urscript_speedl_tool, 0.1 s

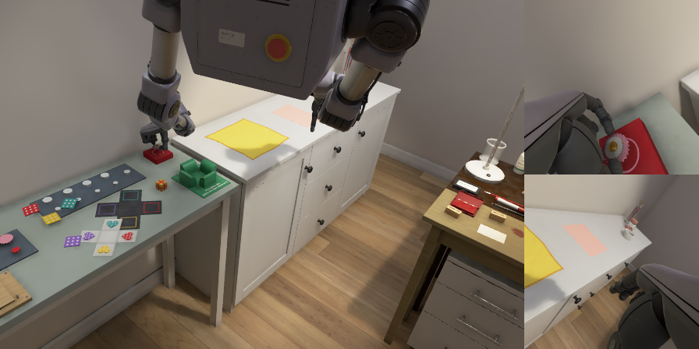R 270 677 1396, 0 100 0, 36 0 93, 96, tips 15 -12 123, 26 105 124, 5 106 125, -16 106 122, -40 102 103. L -319 830 1373, 0 100 0, 85 0 -53, 19, tips 15 -22 109, 23 -68 110, 5 -45 63, -12 -43 56, -28 -40 51. Base. Camera 872, 5 55 83, 100 -10 0

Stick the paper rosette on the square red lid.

speedl(in_tool([0.000, 0.000, 0.000, 0.00, 0.00, 0.00]), a=5) # right
rq_move(0) # right
set_thumb([0.000, 0.000, 0.000]) # right
set_index([0.000, 0.000, 0.000]) # right
set_middle([0.000, 0.000, 0.000]) # right
set_ring([0.000, 0.000, 0.000]) # right
set_little([0.000, 0.000, 0.000]) # right
speedl(in_tool([-0.004, 0.009, 0.054, 0.00, 0.00, 0.00]), a=5) # left
rq_move(245) # left
set_thumb([0.000, 0.000, 0.000]) # left
set_index([0.000, 0.000, 0.000]) # left
set_middle([0.000, 0.000, 0.000]) # left
set_ring([0.000, 0.000, 0.000]) # left
set_little([0.000, 0.000, 0.000]) # left
set_base([0.000, 0.000, 0.00])
